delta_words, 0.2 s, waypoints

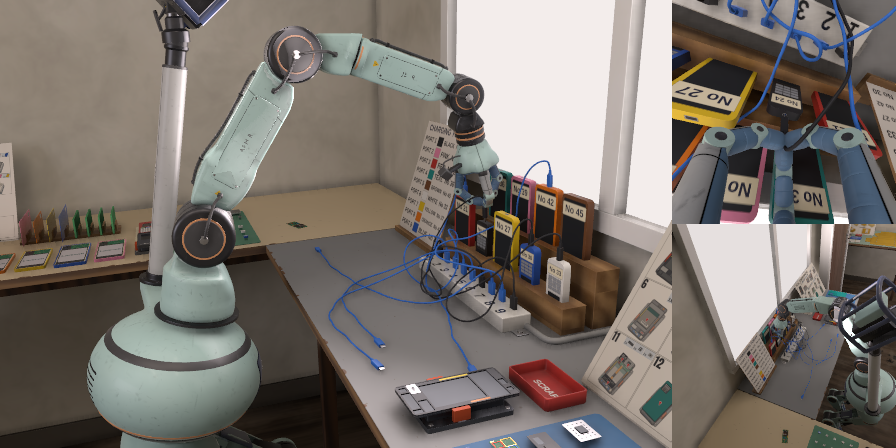R 308 353 1284, 24 96 14, -10 -11 99, 0, tips 0 -7 132, 6 5 133, -7 4 131. Base. Camera 515, -1 29 96, 100 4 0

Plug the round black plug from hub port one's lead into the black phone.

R down 2 tipaway 0 open 1t500505497i492494494m506497496
